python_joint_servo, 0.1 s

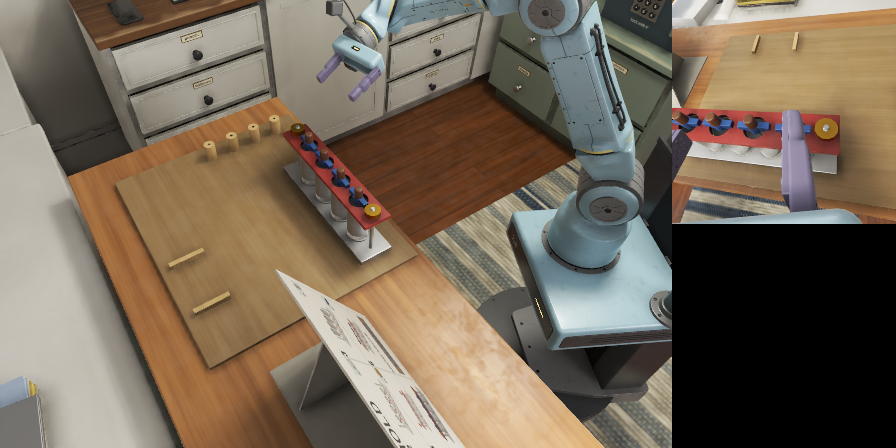R joints 25 25 -14 93 54 89 40, 606 -177 1106, 70 62 -35, 66 -75 1, 72. Torso joints 420. Camera 640 693 1703, -4 -64 -76, -100 7 -2
arm.servo_j([0.445, 0.429, -0.251, 1.621, 0.950, 1.556, 0.702])
arm.gripper.move(0.072)
torso.move(0.420)

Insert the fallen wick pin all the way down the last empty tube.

arm.servo_j([0.452, 0.425, -0.252, 1.613, 0.939, 1.568, 0.705])
